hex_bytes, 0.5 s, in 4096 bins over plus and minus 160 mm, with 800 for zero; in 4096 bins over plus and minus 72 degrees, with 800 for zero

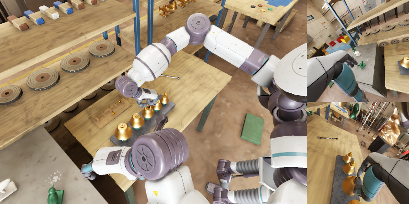R -7 845 667, 0 100 1, 94 0 34, 0, tips 25 43 133, 28 70 136, 9 56 78. L -91 555 187, 0 100 1, 99 0 -10, 119, tips 21 14 152, 30 -130 154, 6 -130 154. Base. Camera 992, 2 77 64, 100 -3 0

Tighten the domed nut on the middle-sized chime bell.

7F27E58027FA7F3E4EFF1800800800800800800800800800800800800800800800000800800800800800800800800800800800800
